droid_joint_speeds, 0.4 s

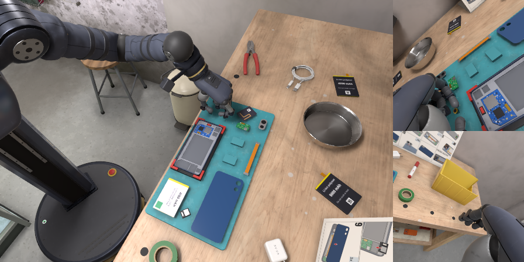R joints 124 18 -84 123 90 -96 105, 373 13 280, 0 0 -100, 100 0 0, 96, tips 15 -12 123, 21 106 124, 4 106 125, -13 107 122, -28 104 102. L joints -21 44 42 120 44 -83 18, 381 528 36, 0 0 -100, -92 -40 0, 7, tips 18 -31 106, 18 -63 108, 7 -43 74, -10 -40 66, -22 -39 59. Torso joints 688. Base. Camera 700 217 616, -45 33 -83, 66 75 -6

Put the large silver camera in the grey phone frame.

[0.00, 0.00, 0.00, 0.00, 0.00, 0.00, 0.00, 0.00, 0.000, 0.000, 0.000, 0.000, 0.000, 0.000, 0.000, 0.000, 0.000, 0.000, 0.000, 0.000, 0.000, 0.000, 0.000, -0.22, -0.12, 0.41, -0.13, 0.22, 0.07, -0.40, 0.93, 0.000, 0.000, 0.000, 0.000, 0.000, 0.000, 0.000, 0.000, 0.000, 0.000, 0.000, 0.000, 0.000, 0.000, 0.000, 0.000, 0.000, 0.000, 0.000]
